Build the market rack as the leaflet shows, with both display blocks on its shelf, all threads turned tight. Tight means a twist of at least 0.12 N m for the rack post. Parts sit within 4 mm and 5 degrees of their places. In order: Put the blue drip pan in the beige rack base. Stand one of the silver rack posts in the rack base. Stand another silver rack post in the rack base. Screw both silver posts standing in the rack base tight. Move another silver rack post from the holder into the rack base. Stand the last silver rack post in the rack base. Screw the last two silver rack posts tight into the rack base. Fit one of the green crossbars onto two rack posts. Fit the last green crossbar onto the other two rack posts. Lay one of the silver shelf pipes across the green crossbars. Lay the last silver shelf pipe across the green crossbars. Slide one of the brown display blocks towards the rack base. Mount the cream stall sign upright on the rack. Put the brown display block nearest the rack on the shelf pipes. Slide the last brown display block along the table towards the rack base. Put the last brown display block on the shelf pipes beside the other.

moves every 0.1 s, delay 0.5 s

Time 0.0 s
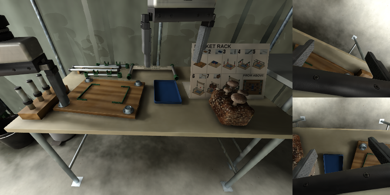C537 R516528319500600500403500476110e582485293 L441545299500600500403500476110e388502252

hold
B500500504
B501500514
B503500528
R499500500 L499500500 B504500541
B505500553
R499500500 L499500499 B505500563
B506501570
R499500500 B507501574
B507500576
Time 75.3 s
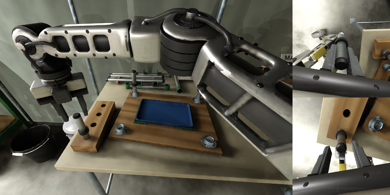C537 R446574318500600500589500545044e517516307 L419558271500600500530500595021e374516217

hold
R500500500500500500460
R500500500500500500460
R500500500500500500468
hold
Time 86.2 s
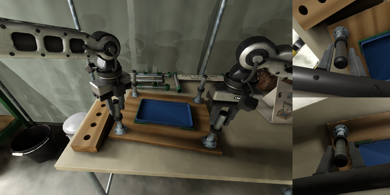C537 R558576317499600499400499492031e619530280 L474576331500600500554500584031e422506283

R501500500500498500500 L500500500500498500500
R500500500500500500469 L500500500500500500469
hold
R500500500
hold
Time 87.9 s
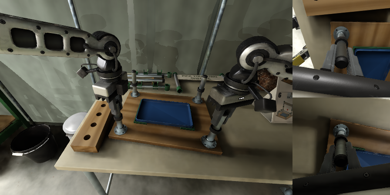C537 R558577317500600500400500493021e619530280 L474576331500600500551500586021e423505283

R499499500499555500500 L501500501500550500500
R498499500499555500500 L501500501500549500500
R498499500499554500500 L501500501500549500500
R498499500499554501500 L501500501500549500500e501504502
R498499501499554501500 L502500501500549500500
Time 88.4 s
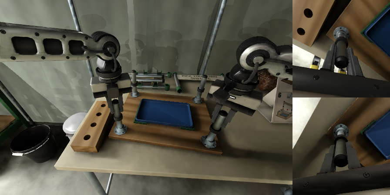C537 R558577317500600500440500580021e619531280 L474576330500600500599500512021e420510284

R498499501499554500500e499495501 L502500501500550500500
R498499501499554500500 L502499501499550500500
R498499502499554501500 L502499501499549500500
R498499502499554501500 L502499500500549500500
R499499502499555500500 L502499500500550500500
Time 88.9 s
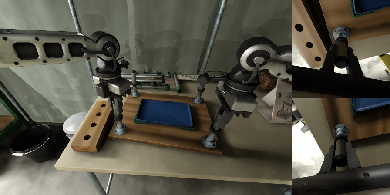C537 R558577317500600500535500594021e620531280 L474576331500600500571500430021e419514285

R499499502499555500500 L502499500499550500500
R499499502499554501500 L502499500499549500500
R499499502499554501500 L502499500499549500500
R499499502499555501500e499496501 L502499499499550500500e502501501
R499499502499555501500 L502499499499550500500
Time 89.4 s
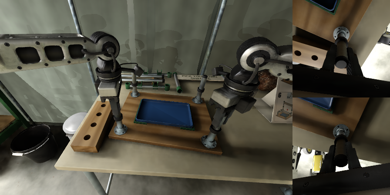C537 R558577317500600500598500522021e620530280 L474576331500600500488500401021e418518286

R500499502499554501500 L501499499499550500500
R500498502499554501500 L501499499499549500500
R500498501499555501500 L501499499499549500500
R500498501499551501510 L501499499499546500510
R500498501499532501500 L501499499499529500500
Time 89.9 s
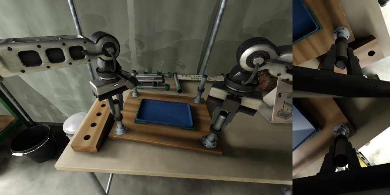C537 R558577317500600500571500429021e620529280 L474576331500600500414500448021e418520286

R500499500499512501500 L500500500500511500500
L500500500500502500500
R500500500499496500500 L500500500500497500500
R500500500500477500500 L500500500500480500500
R500500500500458501500 L500500500500461500500
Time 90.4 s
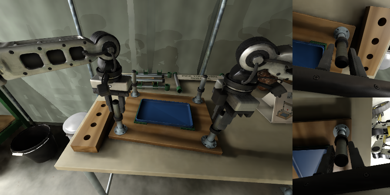C537 R558576317500600500492500400031e619530280 L474576331500600500403500524031e418522286

R500500500500448501500e500498499 L500500500500452500500e500494499
R500500500501446500500 L500500500500451500500
R500500500501446500500 L500500500500451500500
R500500500500446500500 L500500500500451500500
R500500500500445501500 L500500500500451500500
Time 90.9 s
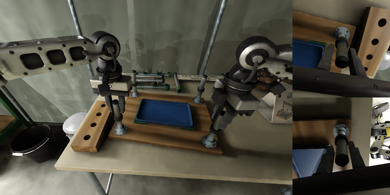C537 R558577317499600499521499402031e619530280 L474576331500600500400500498031e418522286

R500500500501445501500 L500500500500451500500e502492499
R500500500501446501500 L500500500500451500500
R500500500500446501500e499497500 L500500500500450500500
R500500500500446500500 L500500500500450500500
R500499500501446500500 L500500500500451500500
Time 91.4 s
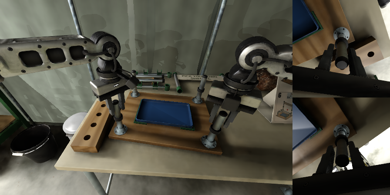C537 R558577317499600499594500465031e619530280 L474576331500600500440500420031e418520286

R500500500501446501500 L500500500500451500500
R500500500500446501500 L500500500500451500500
R500500500500446501500 L500499500500451500500
R500500500500445500500 L500499500500451500500
R500500500501445500500 L500500500500451500500e503490498
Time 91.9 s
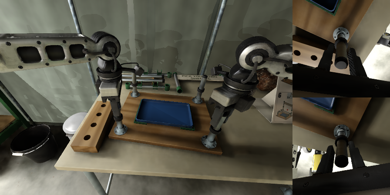C537 R558577317500600499580501560031e619530280 L475576331500600500526500404031e419516285

R500500500501446501500 L500500500500451500500
R500500500500446501500e501497498 L500500500500451501500
R500500500500446500500 L500500500500451501500
R500500500501446500500 L500500500500451500500
R500500500500446501500 L500500500500450500500
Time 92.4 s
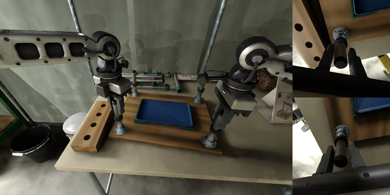C537 R558577317500600499493501600031e619531280 L474576331500600500592500461031e420513285

R500500500500446501500 L500500500500450500500
R500500500500446500500 L500500500500451500500
R500500500501445500500 L500500500500451500500
R500500500501445501500 L500500500500451500500e506488497
R500500500500446501500 L500500500500451500500
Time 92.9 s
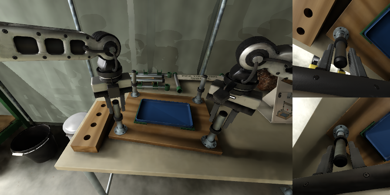C537 R558576317499600499412500548031e619530280 L474576331500600500587500549031e421509284

R500500500500450500500 L500499500500454500500
R500500500500468500500 L500500500500471500500
R500500500500488500500
R500500500500498500500
R500500500500500500469 L500500500500500500469
